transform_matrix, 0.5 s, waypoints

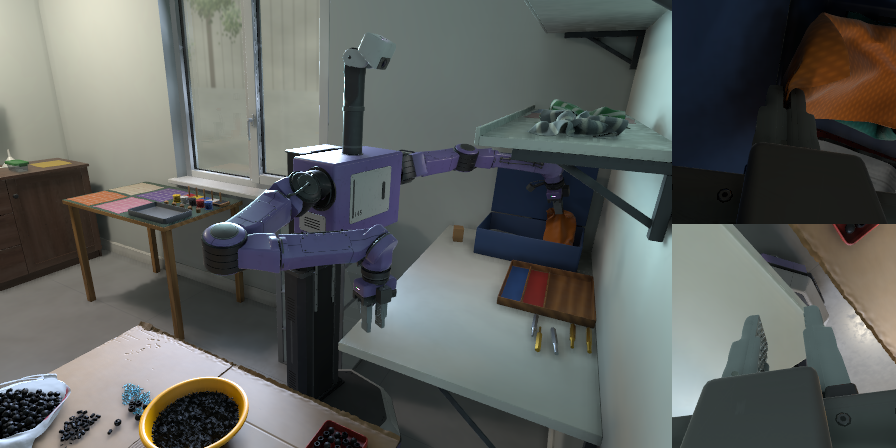R 343 -255 92, 1 0 -100, -32 -95 0, 30. L 471 824 174, 17 45 -88, 16 -89 -43, 3. Base. Camera 842 -967 651, -62 71 -33, 75 67 2
right matrix: 0.949 -0.315 0.007 0.343 -0.315 -0.949 -0.003 -0.255 0.008 0.001 -1.000 0.092; gripper: 0.030
left matrix: 0.973 0.157 0.167 0.471 0.065 -0.889 0.453 0.824 0.220 -0.430 -0.875 0.174; gripper: 0.003
base: 0.000 0.000 0.000

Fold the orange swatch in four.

right matrix: 0.949 -0.315 0.007 0.343 -0.315 -0.949 -0.003 -0.255 0.008 0.000 -1.000 0.092
left matrix: 0.976 0.157 0.149 0.472 0.075 -0.891 0.449 0.816 0.204 -0.427 -0.881 0.138; gripper: 0.005
